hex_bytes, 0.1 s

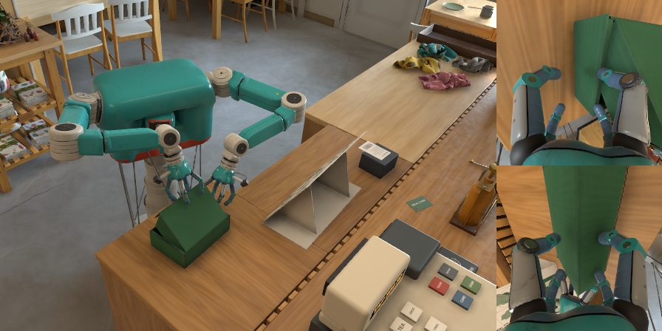R -147 1011 1083, 29 93 -23, -9 27 96, 76, tips 0 -44 123, 45 0 123, 0 46 123, -44 0 123. L -59 1105 1164, -31 85 -42, 21 -37 -91, 72, tips 0 43 123, 43 0 123, 0 -43 123, -44 0 122. Base. Camera 1973, 3 63 78, 100 -5 0

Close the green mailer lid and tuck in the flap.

8168138668097F680168A8008008007F18008038008008008008008008008008008008008006EA800800800800800800800800800800800800800800800
